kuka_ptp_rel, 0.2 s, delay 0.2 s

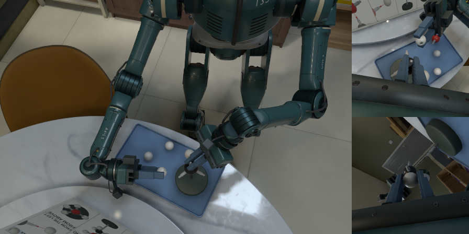R joints 46 21 -8 43 -74 103 33, 556 -189 125, -5 100 -7, -56 -8 -83, 29. L joints 54 5 -46 90 -131 77 -4, 534 -99 175, 35 -62 -70, -88 -48 -1, 9. Torso joints 333. Base. Camera 787 -62 967, -45 -11 -89, -12 99 -6

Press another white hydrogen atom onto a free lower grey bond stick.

R: PTP_REL {A1 1.26, A2 -1.12, A3 -0.81, A4 -2.05, A5 -0.58, A6 -0.73, A7 -0.97}
R: GRIP(0.0)
L: GRIP(0.0)
